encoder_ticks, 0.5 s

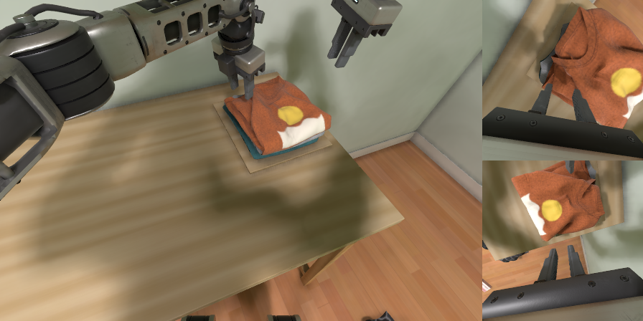R joints 98 32 -90 64 -83 88 -76, 582 -200 1013, 9 11 -99, 94 31 12, 20. L joints 85 -2 -84 41 -102 79 -2, 611 -2 915, 19 -7 -98, -70 -71 -8, 40. Torso joints 396. Base. Head 0 52. Camera 115 0 1262, 62 0 -79, 0 -100 0
3162,2408,1021,2779,1101,3054,1185,20,3011,2028,1089,2514,885,2946,2024,40,396,0,0,2048,2047,2639

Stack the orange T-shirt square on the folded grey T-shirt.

3161,2406,1021,2775,1101,3054,1183,20,2964,1996,1072,2440,875,2886,1937,40,396,0,0,2048,2046,2638
